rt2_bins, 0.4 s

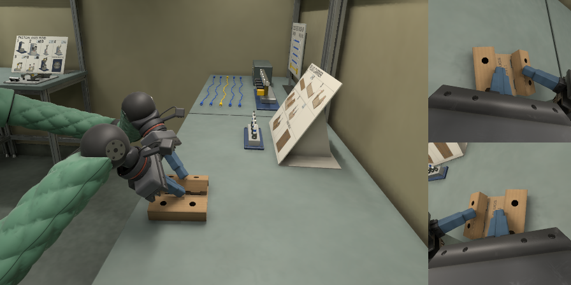R 880 8 57, 52 50 -69, 43 -85 -29, 0. L 868 89 59, 64 -34 -69, -18 -94 29, 0. Base. Camera 1050 -592 430, -14 92 -38, 99 15 2

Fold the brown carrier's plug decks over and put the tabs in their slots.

0 127 131 126 128 128 128 254 128 127 124 128 128 128 255 128 128 128
